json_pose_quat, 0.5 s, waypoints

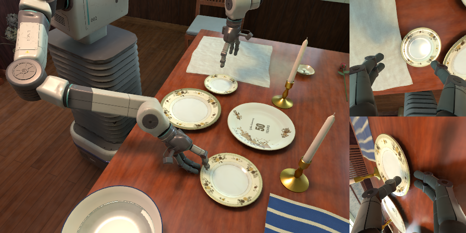R 811 -354 31, 68 15 -72, -70 -15 -70, 26, tips 0 -22 145, 12 21 146, -12 21 147. L 672 153 127, 0 0 -100, 0 -100 0, 100, tips 0 59 146, 12 -58 147, -12 -59 147. Camera 992 -799 714, -38 61 -70, 85 53 0
{"right": {"position": [0.811, -0.354, 0.031], "rotation": [0.293, -0.721, 0.582, -0.236], "gripper": 0.026, "thumb": [0.000, -0.022, 0.145], "index": [0.012, 0.021, 0.146], "middle": [-0.012, 0.021, 0.147]}, "left": {"position": [0.672, 0.153, 0.127], "rotation": [0.001, -1.000, 0.000, -0.002], "gripper": 0.100, "thumb": [0.000, 0.059, 0.146], "index": [0.012, -0.058, 0.147], "middle": [-0.012, -0.059, 0.147]}}

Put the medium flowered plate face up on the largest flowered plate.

{"right": {"position": [0.833, -0.349, 0.027], "rotation": [0.294, -0.720, 0.584, -0.233], "index": [0.012, 0.021, 0.147]}, "left": {"position": [0.672, 0.154, 0.127], "rotation": [0.000, -1.000, 0.000, 0.001]}}
